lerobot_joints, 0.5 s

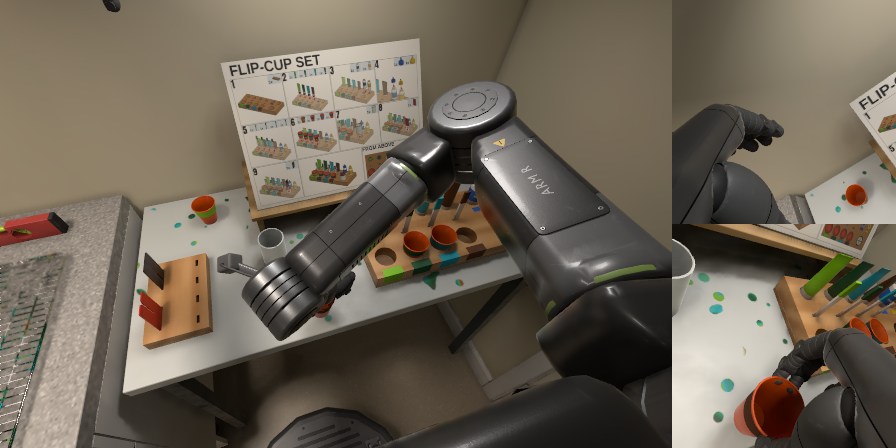R joints 89 14 -113 125 60 -106 158, 326 -73 97, 0 0 -100, 72 -69 0, 45, tips 15 14 124, 24 74 125, 7 74 125, -9 40 58, -21 40 52. L joints 106 12 -55 61 56 -105 38, 583 93 513, 0 0 -100, -100 0 0, 96, tips 15 12 123, 21 -106 124, 4 -106 125, -13 -107 122, -28 -104 102. Torso joints 350. Base. Head -17 50. Camera 71 -22 617, 61 -19 -77, -29 -96 0
{"right_j1.pos": 88.6, "right_j2.pos": 13.7, "right_j3.pos": -113.0, "right_j4.pos": 124.5, "right_j5.pos": 60.5, "right_j6.pos": -106.0, "right_j7.pos": 157.6, "right_grip.pos": 47, "right_thumb_x.pos": 15.1, "right_thumb_y.pos": 14.3, "right_thumb_z.pos": 124.4, "right_index_x.pos": 24.2, "right_index_y.pos": 74.2, "right_index_z.pos": 125.2, "right_middle_x.pos": 6.6, "right_middle_y.pos": 74.5, "right_middle_z.pos": 125.3, "right_ring_x.pos": -9.4, "right_ring_y.pos": 40.3, "right_ring_z.pos": 58.0, "right_little_x.pos": -21.1, "right_little_y.pos": 39.9, "right_little_z.pos": 52.4, "left_j1.pos": 106.5, "left_j2.pos": 12.3, "left_j3.pos": -54.6, "left_j4.pos": 61.3, "left_j5.pos": 56.2, "left_j6.pos": -104.5, "left_j7.pos": 38.1, "left_grip.pos": 100, "left_thumb_x.pos": 15.1, "left_thumb_y.pos": 12.0, "left_thumb_z.pos": 123.1, "left_index_x.pos": 21.1, "left_index_y.pos": -105.6, "left_index_z.pos": 124.2, "left_middle_x.pos": 4.0, "left_middle_y.pos": -106.2, "left_middle_z.pos": 125.3, "left_ring_x.pos": -12.5, "left_ring_y.pos": -106.9, "left_ring_z.pos": 121.5, "left_little_x.pos": -28.1, "left_little_y.pos": -104.4, "left_little_z.pos": 102.2, "t1.pos": 349.7, "forward.pos": 0.0, "left.pos": 0.0, "turn_left.pos": 0.0, "pan.pos": -17.1, "tilt.pos": 49.9}

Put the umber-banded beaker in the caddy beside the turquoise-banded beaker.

{"right_j1.pos": 103.6, "right_j2.pos": 29.2, "right_j3.pos": -116.9, "right_j4.pos": 134.0, "right_j5.pos": 65.6, "right_j6.pos": -99.9, "right_j7.pos": 151.1, "right_grip.pos": 32, "right_thumb_x.pos": 15.9, "right_thumb_y.pos": 25.9, "right_thumb_z.pos": 123.4, "right_index_x.pos": 23.6, "right_index_y.pos": 68.5, "right_index_z.pos": 124.7, "right_middle_x.pos": 6.4, "right_middle_y.pos": 68.7, "right_middle_z.pos": 124.1, "right_ring_x.pos": -10.4, "right_ring_y.pos": 41.5, "right_ring_z.pos": 56.6, "right_little_x.pos": -21.1, "right_little_y.pos": 40.7, "right_little_z.pos": 51.5, "left_j1.pos": 106.4, "left_j2.pos": 12.3, "left_j3.pos": -54.6, "left_j4.pos": 61.4, "left_j5.pos": 56.2, "left_j6.pos": -104.5, "left_j7.pos": 38.1, "left_grip.pos": 100, "left_thumb_x.pos": 15.1, "left_thumb_y.pos": 12.0, "left_thumb_z.pos": 123.1, "left_index_x.pos": 21.1, "left_index_y.pos": -105.6, "left_index_z.pos": 124.2, "left_middle_x.pos": 4.0, "left_middle_y.pos": -106.2, "left_middle_z.pos": 125.3, "left_ring_x.pos": -12.5, "left_ring_y.pos": -106.9, "left_ring_z.pos": 121.5, "left_little_x.pos": -28.1, "left_little_y.pos": -104.4, "left_little_z.pos": 102.2, "t1.pos": 350.4, "forward.pos": 0.0, "left.pos": 0.0, "turn_left.pos": 0.0, "pan.pos": -17.0, "tilt.pos": 49.9}
